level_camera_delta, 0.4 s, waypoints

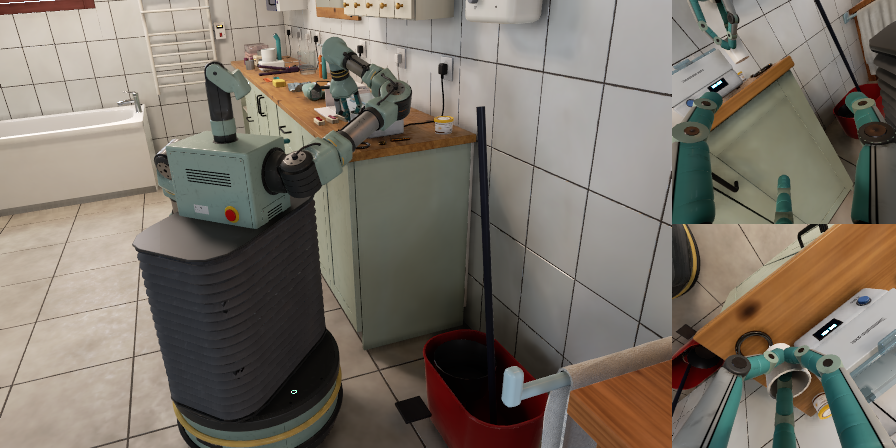R 22 397 1751, 15 94 32, 69 -33 64, 0, tips 0 -6 145, 7 3 145, -8 6 146. L -222 553 1753, 97 7 -23, -23 3 -97, 142, tips 0 82 147, 71 -41 147, -71 -41 147. Camera 1318, -3 41 91, 100 6 0

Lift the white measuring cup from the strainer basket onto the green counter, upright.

R457552538495493498507t499512493i482491488m522488484 L500500500500500500500
